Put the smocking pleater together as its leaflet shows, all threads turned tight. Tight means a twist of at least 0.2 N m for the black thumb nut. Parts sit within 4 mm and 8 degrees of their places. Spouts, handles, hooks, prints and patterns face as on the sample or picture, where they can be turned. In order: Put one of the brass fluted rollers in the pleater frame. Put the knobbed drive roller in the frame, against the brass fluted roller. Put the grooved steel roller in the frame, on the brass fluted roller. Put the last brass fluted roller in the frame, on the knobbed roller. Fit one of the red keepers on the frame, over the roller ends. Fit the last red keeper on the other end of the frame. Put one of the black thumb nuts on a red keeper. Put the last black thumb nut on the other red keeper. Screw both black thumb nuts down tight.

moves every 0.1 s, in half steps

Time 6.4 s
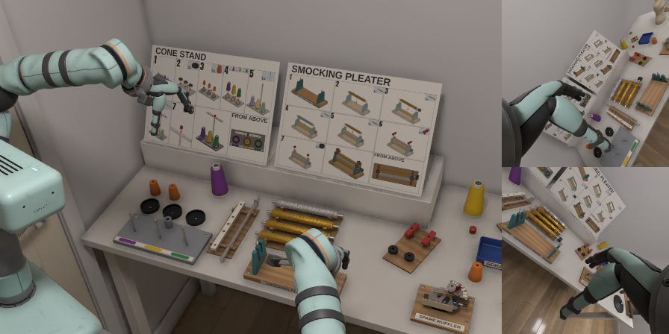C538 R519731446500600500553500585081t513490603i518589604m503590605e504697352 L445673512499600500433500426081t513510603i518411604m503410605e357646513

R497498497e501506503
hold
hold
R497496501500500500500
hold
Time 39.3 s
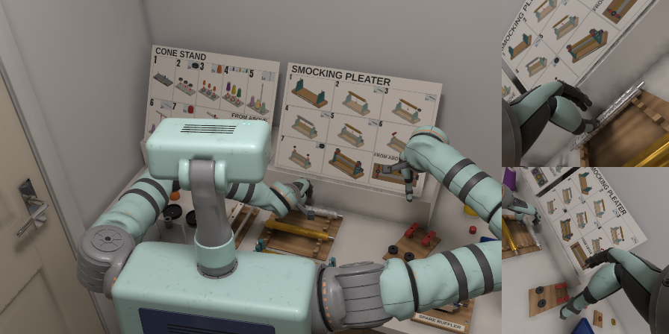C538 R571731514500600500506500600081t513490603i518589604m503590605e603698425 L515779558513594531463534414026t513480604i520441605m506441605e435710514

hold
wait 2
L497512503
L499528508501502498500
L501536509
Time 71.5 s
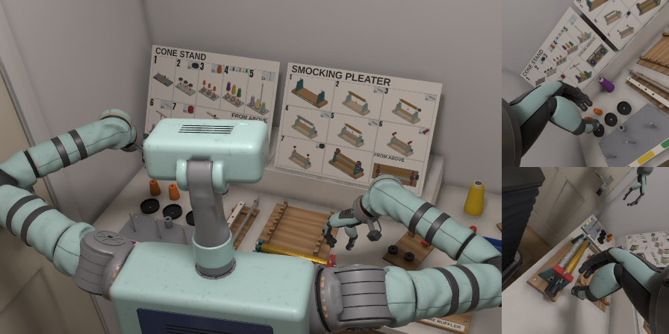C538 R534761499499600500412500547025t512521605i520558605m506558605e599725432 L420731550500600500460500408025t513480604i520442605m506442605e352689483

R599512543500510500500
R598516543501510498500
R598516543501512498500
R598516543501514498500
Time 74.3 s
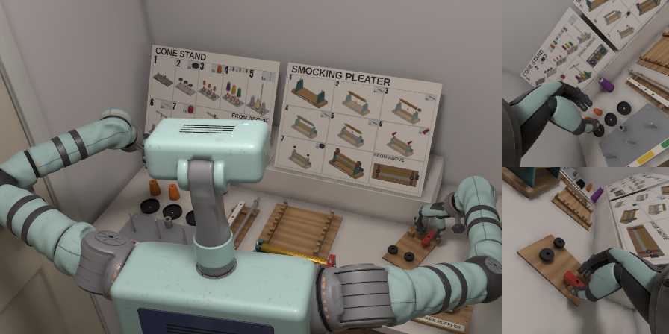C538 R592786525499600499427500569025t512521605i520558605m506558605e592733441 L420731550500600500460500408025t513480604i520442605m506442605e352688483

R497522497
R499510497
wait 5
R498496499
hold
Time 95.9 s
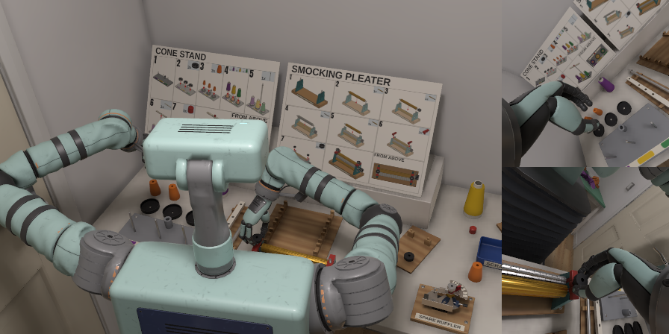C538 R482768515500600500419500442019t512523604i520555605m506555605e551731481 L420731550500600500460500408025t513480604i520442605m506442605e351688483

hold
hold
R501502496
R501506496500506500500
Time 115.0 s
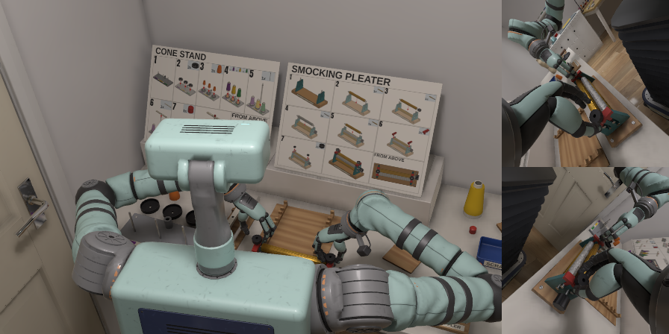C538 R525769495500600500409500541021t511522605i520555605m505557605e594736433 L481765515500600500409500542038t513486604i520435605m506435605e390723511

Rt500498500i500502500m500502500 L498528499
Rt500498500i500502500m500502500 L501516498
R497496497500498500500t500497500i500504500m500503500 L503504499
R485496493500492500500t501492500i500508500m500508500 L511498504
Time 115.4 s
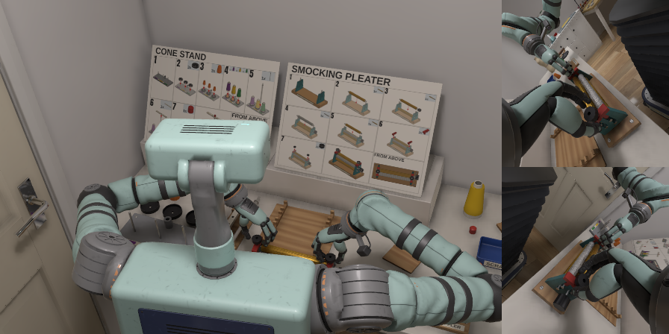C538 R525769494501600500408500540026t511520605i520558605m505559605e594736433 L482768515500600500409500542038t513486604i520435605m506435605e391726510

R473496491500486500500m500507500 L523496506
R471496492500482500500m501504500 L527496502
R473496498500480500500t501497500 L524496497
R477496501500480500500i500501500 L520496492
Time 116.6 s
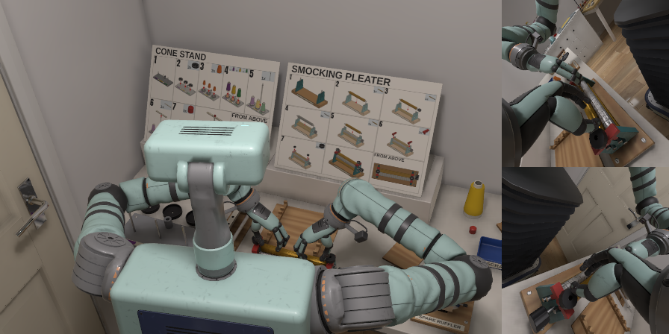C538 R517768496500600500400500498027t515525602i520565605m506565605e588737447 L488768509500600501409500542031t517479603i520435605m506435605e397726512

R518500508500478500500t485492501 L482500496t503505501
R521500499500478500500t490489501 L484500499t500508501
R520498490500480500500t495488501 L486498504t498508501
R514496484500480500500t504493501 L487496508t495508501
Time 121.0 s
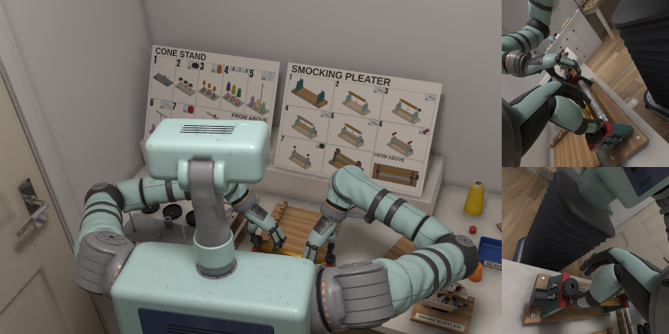C538 R519769494500600500418500442045t509507604i520565605m506565605e584733456 L487768509500600500409500542037t519484605i520435605m506435605e395726511

Rt505498501 Lt495507500
Rt505502501 Lt494506500
R504498499t504504500 L491498501t493505500
R511498497t504506500 L485498506t493504500
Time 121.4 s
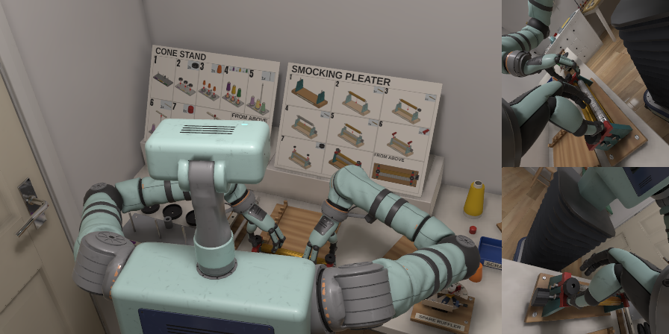C538 R520769494500600500418500442046t512507605i520565605m506565605e584733456 L486768509500600500409500541039t517487605i520435605m506435605e394726511

R513498492t503507500 L486498510t492504500
R513496487t503507500 L489498513t492503499
R509496484t503508500e504506489 L495498515t491502499
R504498482t503509499 L501498517t492499499
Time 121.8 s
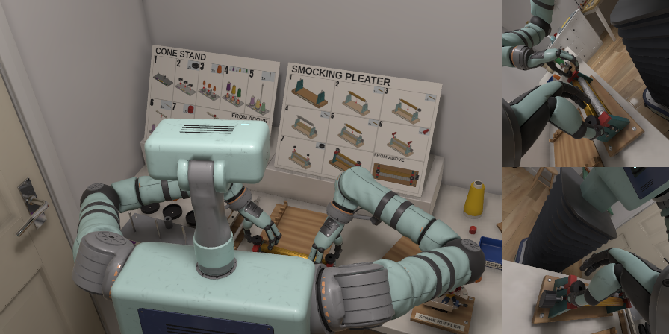C538 R523769492500600500418500442044t513509605i520565605m506565605e586733453 L484769513500600500409500541045t512492604i520435605m506435605e393726511

R497498482 L506496515t493497499
R494498481t502510499 L510496509t497495500
R489496484t500510499 L513496504t499495500
R484496486t498509499 L515496501t501495500
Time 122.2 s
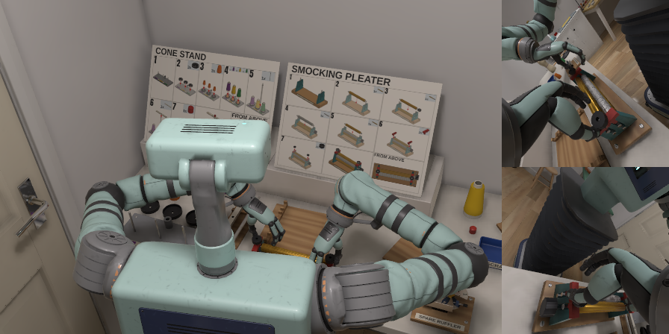C538 R522769489500600500418500442039t517513604i520565605m506565605e587733451 L487768515500600500409500542042t507490604i520435605m506435605e395726511

R480498491t497508499 L514498496t503495500
R479498499t496506500 L511498493t504494500
R482496504t494504500 L510498489t506494500
R482496509t493500500 L508498484t507495500
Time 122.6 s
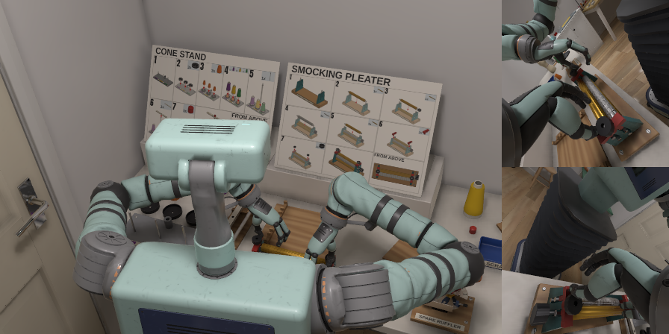C538 R518769489500600500418500443030t517522604i520565605m506565605e585734453 L490768514500600500409500542040t506487604i520435605m506435605e398726512

R487498515t492497500 L502498480t508495500
R492498516t492494501 L497498478t510496501
R499498516t493490501 L492498480t511499501
R503500516t495488501 L486500485t511503501
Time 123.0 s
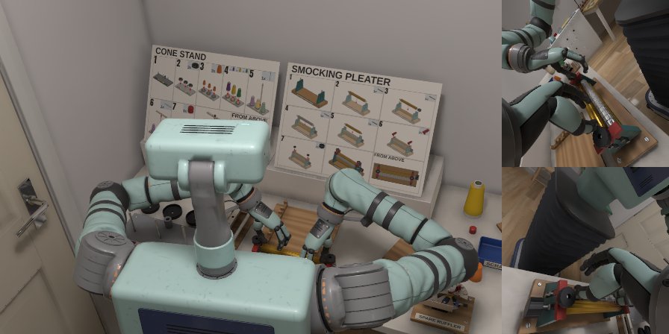C538 R517769492500600500418500442028t510524603i520565605m506565605e583734456 L490768510500600501409500542031t513478604i520435605m506435605e398726512

R508500513t497486501 L482500490t508506501
R513500513t500485501 L480500496t505508501
R516498508t503485501 L483500501t501509501
R519498500t505488501 L484498503t498509501
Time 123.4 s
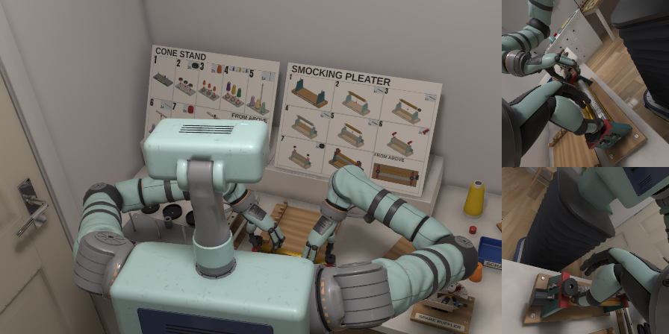C538 R520769494500600500418500442042t507510604i520565605m506565605e584733456 L486769510500600500409500542037t520484604i520435605m506435605e394726511

R517498493t506493501 L487496508t496507501
R514498490t505499501 L490498511t495505500
R509496486t502506500 L494498513t494502500
R505496485t501508500 L499498515t493500500
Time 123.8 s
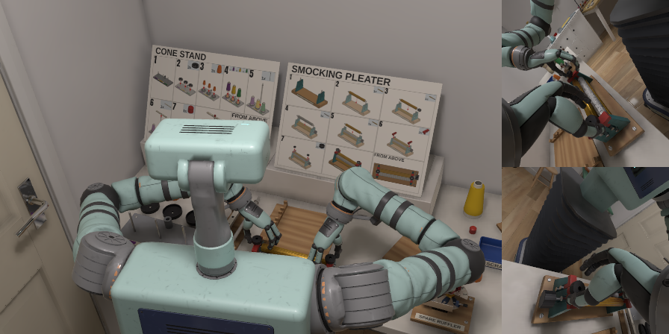C538 R523769492500600500418500442045t513507605i520565605m506565605e586733453 L484769513500600500409500542043t516491605i520435605m506435605e393726511

R501498484 L506498515
R496498482t500508500 L511498510t495497499
R490498484t500508499 L513496504t496495499
R486498485t500510499 L515496501t498493499
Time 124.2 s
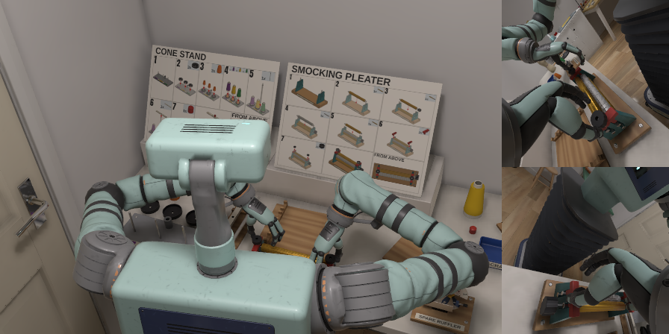C538 R522769489500600500418500442044t514508605i520565605m506565605e587733451 L487769515500600500409500542045t510492604i520435605m506435605e395726511

R480496489t499511499 L516496497t499492499
R478496495t497511499 L513496492t501492500
R479496501t495510499 L511498487t503491500
R479496508t493508499 L508498484t505492500
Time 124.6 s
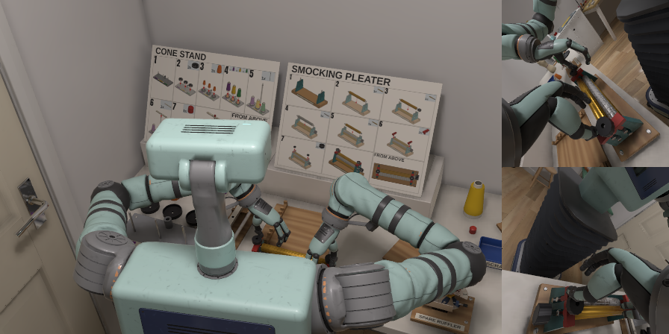C538 R519769488500600500418500443034t520518604i520565605m506565605e586734452 L490769514500600500409500542039t506487604i520435605m506435605e398726512

R483498513t490505499 L502498480t507493500
R489498515t490500500 L496498480t508495500
R494498517t491496500 L490498480t509499501
R501498517t493492501 L486498485t509503501
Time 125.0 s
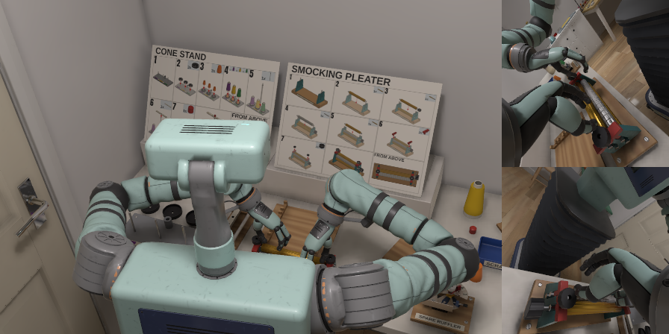C538 R517769492500600500418500442027t510525603i520565605m506565605e584734455 L490768510500600500409500542030t512477603i520435605m506435605e398726512

R506498515t495490501 L482500490t507506501
R510498514t498488502 L481500494t505508501
R514498509t501487502 L481500500t502510501
R518500504t504487501 L484500505t499510501
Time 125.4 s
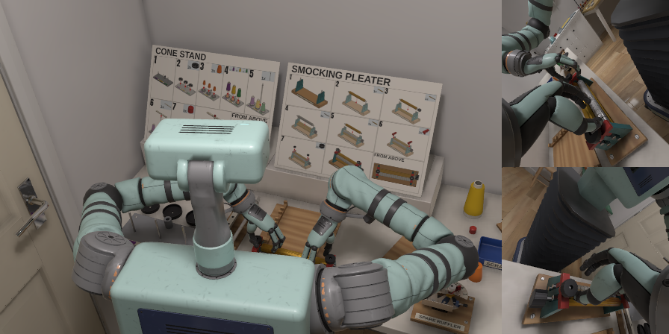C538 R520769494500600500418500442038t505514604i520565605m506565605e584733456 L486769510500600500409500542034t520482604i520435605m506435605e394726511

R516498497t506491501 L487498508t496510501
R514498490t507495500 L490498511t495508501
R511498487t506499500 L493498515t494505500
R507496485t505502500 L499496515t493502500
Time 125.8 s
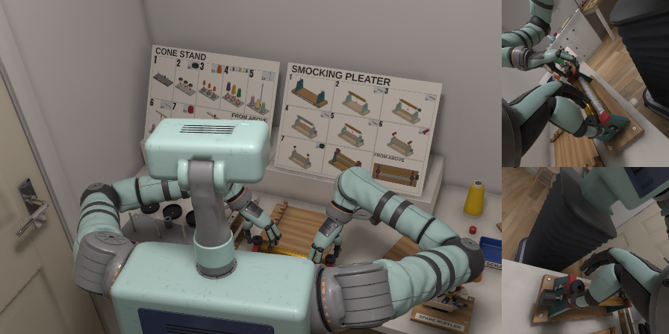C538 R523769492500600500418500442045t512507604i520565605m506565605e586732454 L484769513500600500409500541044t516492605i520435605m506435605e393726511

R504496482t504503500 L506496513t494499499
R497498482t502505500 L510498509t495497499
R493498483t501506500 L513498506t496495499
R488498485t500506500 L516496503t498494500
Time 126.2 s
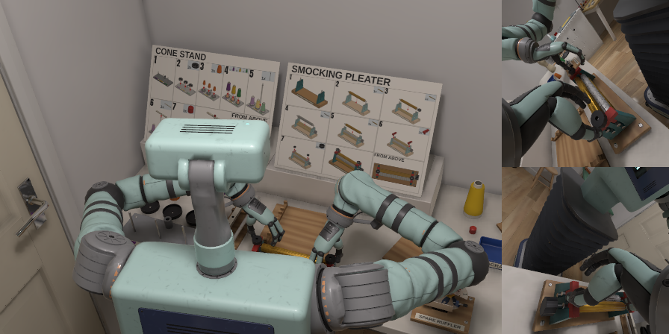C538 R522769489500600500418500442043t516509605i520565605m506565605e587732452 L487769515500600500409500542044t510492604i520435605m506435605e395726511

R484496491t499507500e492512506 L516496497t500493500
R481496494t497508500 L514498490t502493500
R481498500t495508500 L509498486t504493500
R482496504t493507500 L506496483t505493500
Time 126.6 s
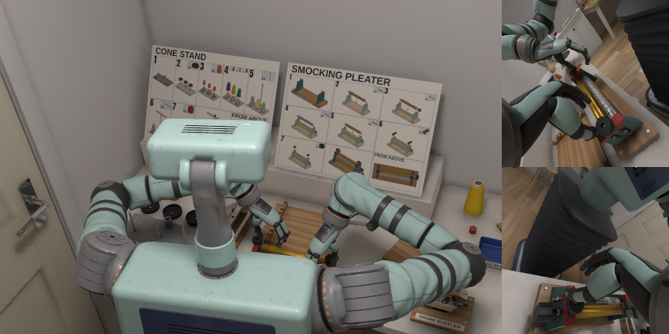C538 R519769489500600500418500443040t521512605i520565605m506565605e586734452 L490769514500600500409500542041t506488604i520435605m506435605e398726512

R482496509t491507499 L502496480t507493500
R485498514 L497498478t509495501
R490498518t487501499 L489498482t510498501
R496498520t487496500 L484500486t509502501
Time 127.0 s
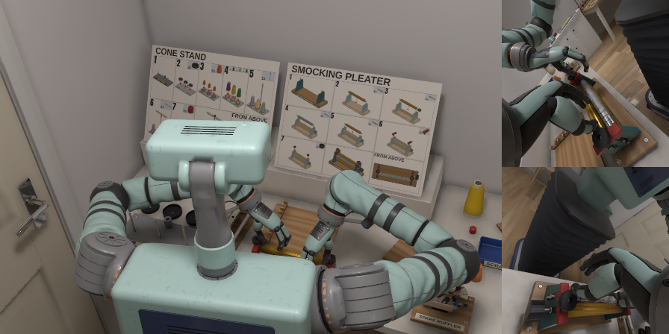C538 R517769491500600500418500443028t514524603i520565605m506565605e584734455 L490768510500600500409500542031t512478604i520435605m506435605e398726512

R504500520t489492501 L482500492t507505501
R510500516t492489501 L482500496t504507501
Rt497489501 Lt501508501
Rt501491501 Lt498509501
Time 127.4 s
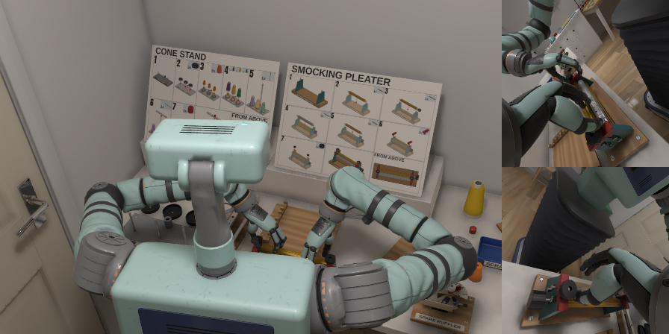C538 R518769494500600500418500442038t505514604i520565605m506565605e583734456 L487769509500600500409500542034t519482605i520435605m506435605e395726511

R501496498t506496501 L497498497t496508500
Rt507499501 Lt494508500
R500498500t509500500 L496498501t493507500
R506498500t509501500 L492498504t493506500
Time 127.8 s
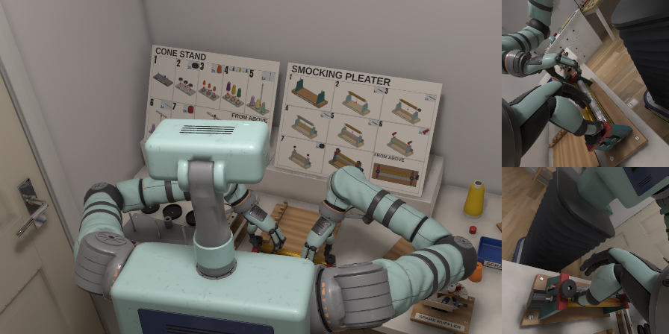C538 R518769494500600500419500442040t508512604i520565605m506565605e583734456 L487769509500600500409500541039t518487605i520435605m506435605e395726511

R513498500t509501500 L487496506t492505500
R516498497t510501500 L488496511t492504499
R518498491t510501500 L491496514t492502499
R515498486t510502500 L496498513t492500499
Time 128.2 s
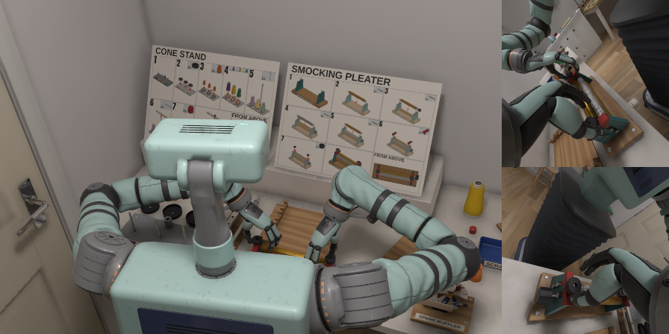C538 R522769494500600500419500442042t510510604i520565605m506565605e585733455 L484769512500600500409500541044t512492604i520435605m506435605e393726511

R513498481t511504500 L502498513t493498499
R507496479500500500500 L507496511t497496500
R501496479t505507500 L510496509t499495500
R494498481t501506500 L513496506t501494500
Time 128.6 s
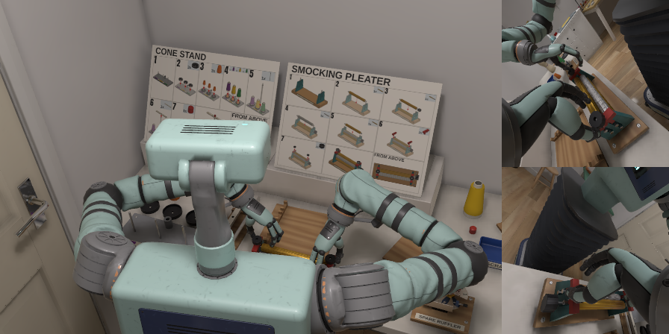C538 R523769490500600501419500442038t520514604i520565605m506565605e587733452 L486769515500600500409500542043t507491604i520435605m506435605e394726511

R490498486t497503500 L516498503t502494500
R487498489t494499500 L516498497t503493500
R485498493t493498500 L515498492t504493500
R484496497t492498500 L511496487t505493500
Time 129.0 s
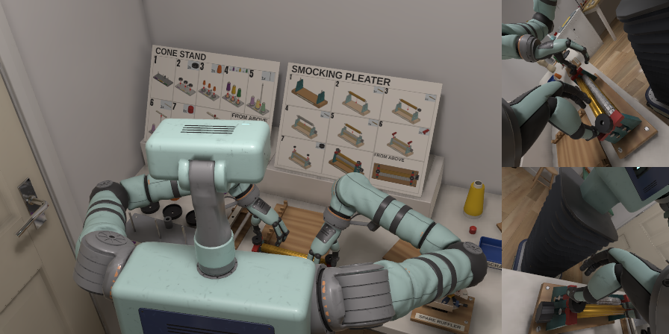C538 R520769488500600500418500442038t519514604i520565605m506565605e587734452 L489769515500600500409500542041t507488604i520435605m506435605e398726512

R482496503t491499500 L508496482t507493500
R482496509t490500500 L502498480t508494500
R483496513t487502500 L496498480t509496500
R484498518t486502500 L487498483t509500501
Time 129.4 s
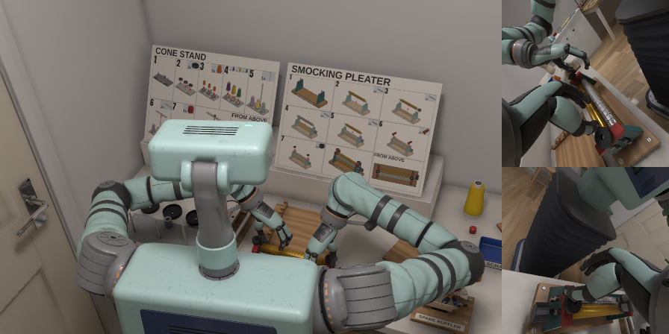C538 R518769489500600500418500443039t525513604i520565605m506565605e585734454 L491769510500600501409500542033t513481604i520435605m506435605e398726512

R488498523 L483500488t506502501
R496498526t481500499 L481500494t503504501
R500498525t478498500 L479500499t498504500
R505498523t475494500 L482500504t496504500
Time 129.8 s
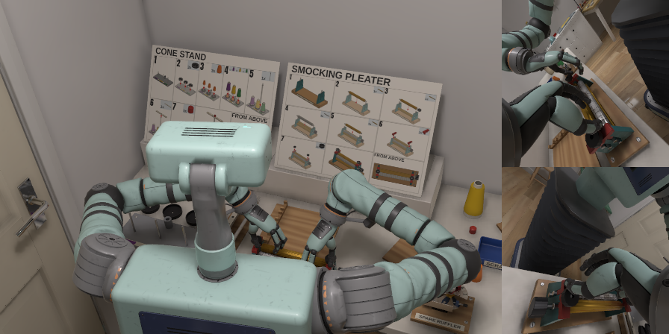C538 R519769491500600500417500444029t530523602i520565605m506565605e584734455 L487769508500600501409500542036t517484604i520435605m506435605e395726511

R510498520t472490500 L482498509t495503500
R513498517t470486500 L485498514t495503500
R516500514t468481500 L489500520
R516498509t468476500 L494500523t495504500
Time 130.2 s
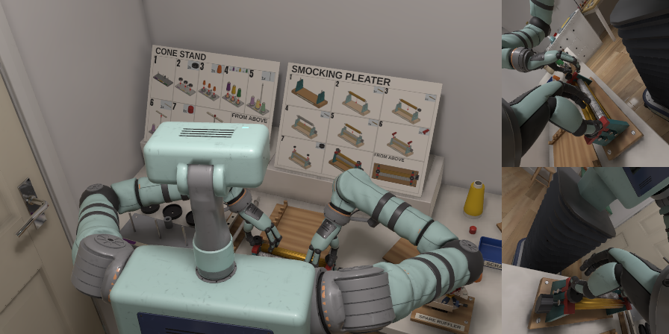C538 R521769491500600500418500443022t523530601i520565605m506565605e585733454 L484768510500600501409500541037t516485605i520435605m506435605e393726511

R513498504t468472500 L498500525t494504500
R509498503t466469497 L507500523t492503500
R508498503t467467496 L514500521
R504500501t469464494 L518500514t493497499
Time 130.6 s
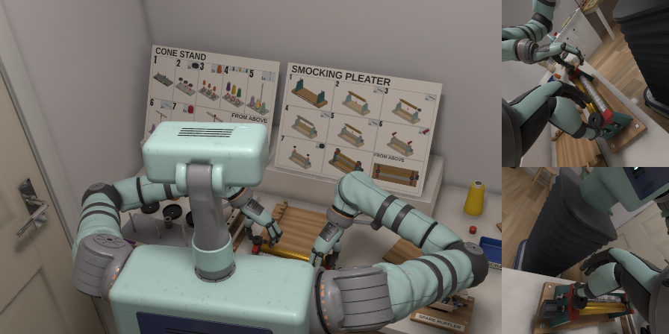C538 R522769488500600500418500443026t512526603i520565605m506565605e587733452 L485768514500600500409500541045t512493605i520435605m506435605e394726511

R497500501t470463492 L518500508t495494499
R492500504t473463491 L518500502t497492499
R489500509t476466490e489510507 L520500498t500491499
R487502513t478470490 L517500493t503490500
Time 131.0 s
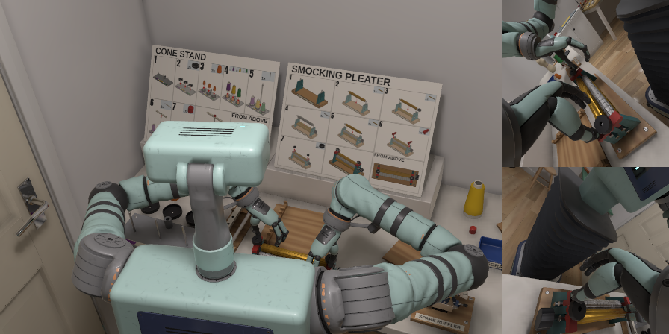C538 R520769486500600500418500443038t511514606i520565605m506565605e587734451 L489769514500600501409500542043t505491604i520435605m506435605e398726512

R486502516t478475491 L511498487t506490500
R486500523t478479492 L506498483t508491500
R487500527t479483493 L499500483t510494500
R488500530t478486493 L490500484t510498501
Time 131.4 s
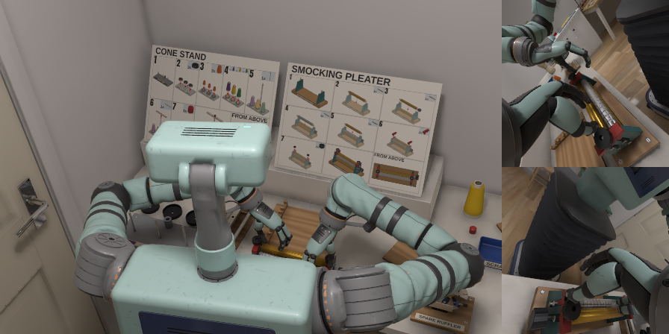C538 R518769488500600500417500444041t520512606i520565605m506565605e585734453 L490768510500600501409500542033t512481603i520435605m506435605e399726512

R491502533t476488493 L485500489t506501501
R499502535t474490494 L483500494t501504501
R505500535t473490495 L480500502t498505500
R510500533t475487496 L480500508
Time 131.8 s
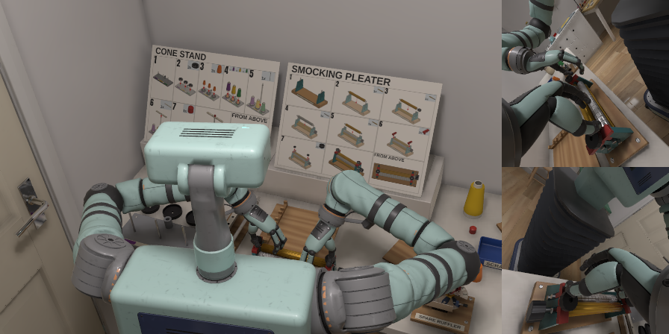C538 R518769491500600500417500444031t526521602i520565605m506565605e584734455 L487768508500600501409500542037t514484604i520435605m506435605e395726511

R513500530t473484497 L483502513t498503500
R517502525t475482498 L486502518
R520502521t476478500 L489500522
R522500516t478476501 L496500524t498502500
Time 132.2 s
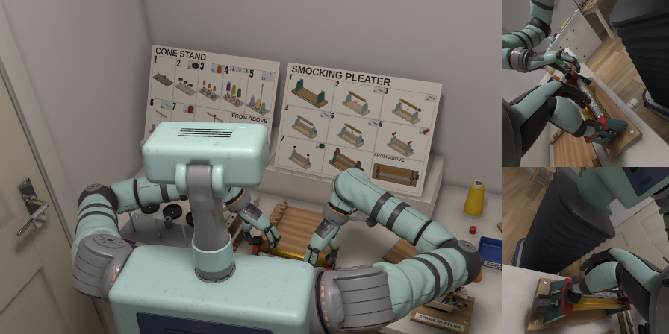C538 R520769492500600500418500443021t523531598i520565605m506565605e585734455 L484768511500600501409500542039t515486604i520435605m506435605e392725511

R522500509t480474502 L502502526t497502500
R518500504 L509500524
R515498499t485471503 L515500520t496499500
R510498495t489472503 L520500511
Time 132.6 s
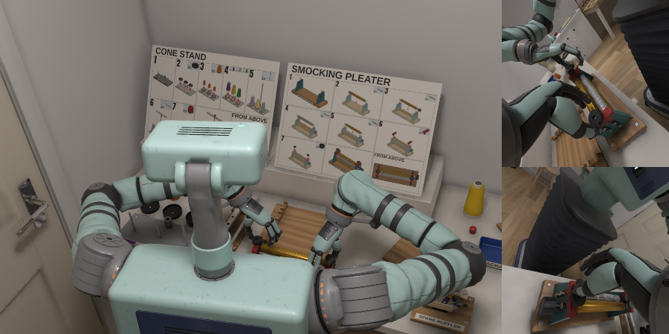C538 R522769490500600500418500442021t514531598i520565605m506565605e586733452 L485769515500600500409500541042t512490604i520435605m506435605e394725511

R504498493t492472503 L522498505t498496500
R498500493 L521498499
R494500494t493476502 L521498492t501495500
R489500496t495478501 L518498485t503494500
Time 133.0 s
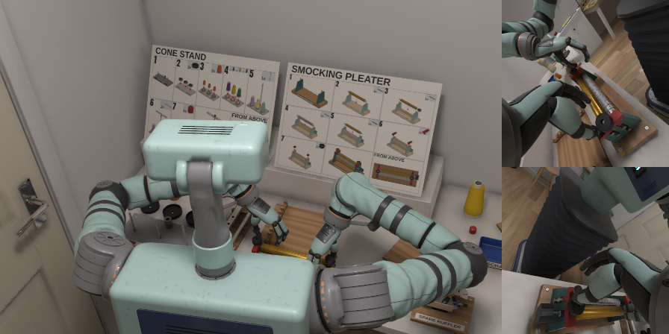C538 R520769487500600500419500442032t512520600i520565605m506565605e587733452 L489769515500600500409500542041t508489604i520435605m506435605e398725512

R487502502 L513496481
R484502510 L505496478t506494500
R485502514 L499498477t508494500
R487502519 L490500478t509498500
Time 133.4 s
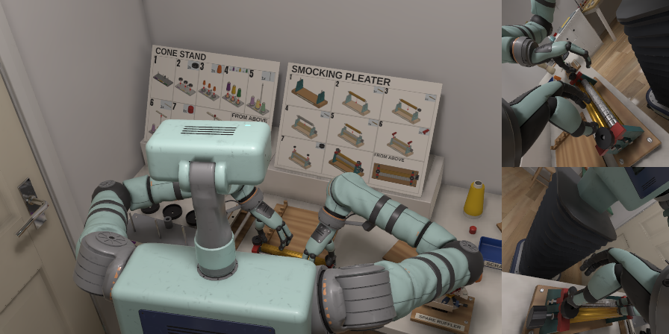C538 R517769488500600500418501443038t519514600i520565605m506565605e585734454 L491769510500600501409500542034t511482604i520435605m506435605e399726512

R492502525t488489500 L484500484t507501500
R497502528t486489500 L480500491t504502500
R503502530t486488501 L480500498t500503500
R503502524t481487501 L487500502t497503500
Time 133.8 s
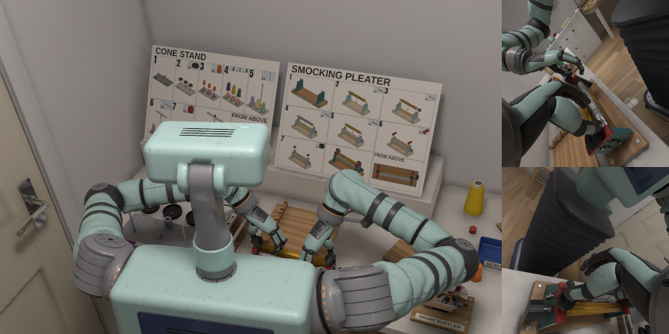C538 R517769491500600500418500443033t528519599i520565605m506565605e584734456 L487769508500600501409500542036t516484604i520435605m506435605e395726511

Rt484484501
Rt482483502 L499498504
Rt479484501
Rt476483502 Lt498502501
Rt478484502
Rt474484501 L498500506
Rt477484501 L499502510t498502500
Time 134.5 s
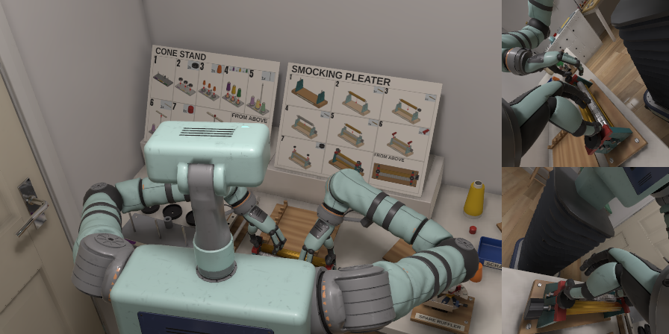C538 R517769491500600500418500443032t529520599i520565605m506565605e583734456 L487768508500600501409500542038t514485605i520435605m506435605e395726511

Rt474483501 L498502512
Rt475484501 Lt496503500
Rt477483502
Rt477484501 Lt494504500
Rt472484501
R504502520 L492502510t493504499
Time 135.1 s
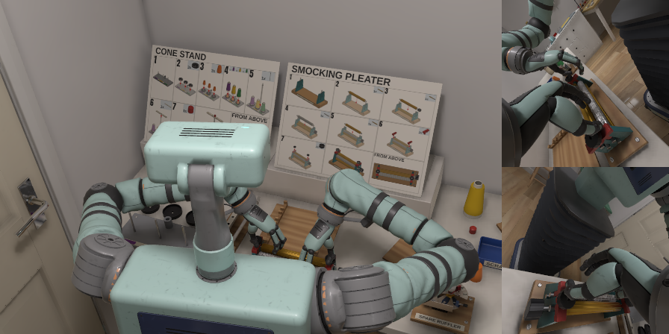C538 R517769491500600500418500443032t528520599i520565605m506565605e583734456 L487768508500600501409500541037t515485605i520435605m506435605e395726511

R511502525t469485500 L485502514
R515502524 L480502521t493505499
R520502523t472481500 L483502526t493507500
R521502520 L491502528t493507500
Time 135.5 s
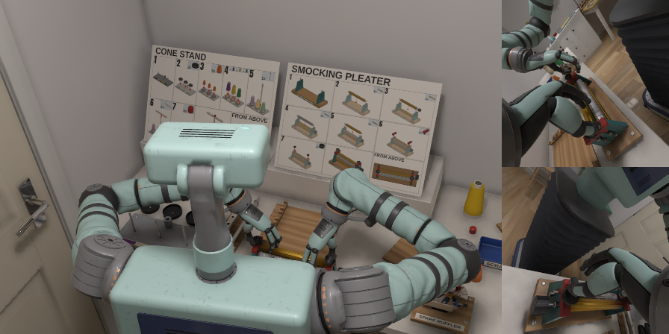C538 R520769492500600500418500443023t524529598i520565605m506565605e584733455 L484769510500600501409500541036t514484604i520435605m506435605e392725511

R521502513t473477500 L498500531
R522500511t474476501 L503500530
R523500512t474475501 L501502523t500499500
R522500518 L496502513t504497500
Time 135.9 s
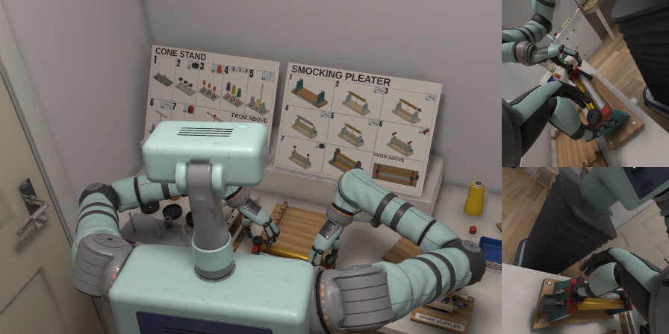C538 R523769491500600500418500442018t516535596i520565605m506565605e586732453 L483769515500600500409500542043t508490604i520435605m506435605e393725511

R518500529t478472502e493500508 L486502504t505496500
R515498532 L487502502
Rt479468504 L494502504
hold
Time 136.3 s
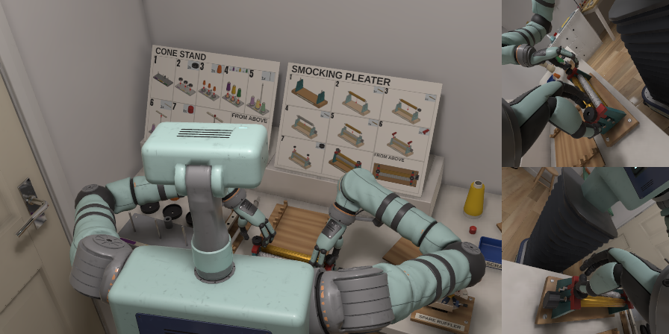C538 R524769491500600500419500442012t516540594i520565605m506565605e586733453 L481769514500600501409500542039t512487604i520435605m506435605e391725510

hold
Rt479466505
hold
Rt479465505
Rt480465505 L503502509
